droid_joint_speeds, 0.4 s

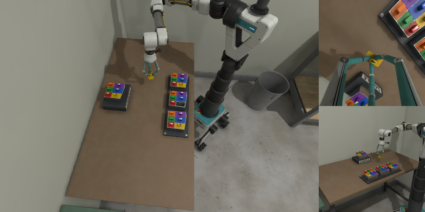R joints 74 74 -87 129 77 -84 -3, 441 -344 985, 1 -3 -100, 52 86 -2, 10, tips 0 -10 198, 11 6 199, -11 6 199. Torso joints 472. Base. Camera 944 307 1946, -34 -37 -86, -74 67 0

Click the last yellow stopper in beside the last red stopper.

[-0.06, -0.55, 0.05, 0.17, -0.11, -0.22, 2.32, 1.00, 0.000, -0.003, 0.000, -0.003, 0.003, 0.000, 0.002, 0.002, 0.001, -0.002, 0.000, 0.000, 0.000]
